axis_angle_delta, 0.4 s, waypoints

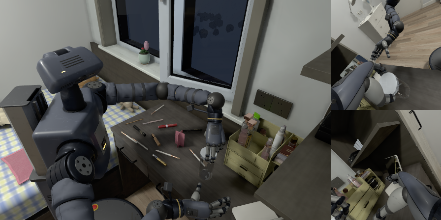R 528 -203 158, 71 67 -21, 70 -71 10, 96, tips 15 -12 123, 21 104 125, 4 106 125, -12 107 122, -28 102 103. L 550 -36 195, 1 2 -100, 19 98 2, 59, tips 15 -9 125, 24 -84 125, 5 -84 125, -10 -41 57, -22 -41 52. Base. Camera 302 -675 880, 8 81 -57, 99 -10 0

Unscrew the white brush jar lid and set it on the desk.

right position: -1.7 5.2 0.9; rotation: -0.44 -0.28 0.85 16.9; thumb: 0.0 0.1 0.0; index: 0.0 0.1 0.0; middle: 0.0 0.0 0.0; ring: 0.0 0.0 0.0; little: 0.0 0.2 -0.1
left position: -0.9 0.0 2.7; rotation: 0.15 -0.04 -0.99 33.6; gripper: 4.5; thumb: 0.4 -5.3 -1.8; index: -0.3 3.1 -0.7; middle: 0.1 2.8 -0.8; ring: 0.0 -0.2 -0.1; little: 0.0 -0.1 -0.1
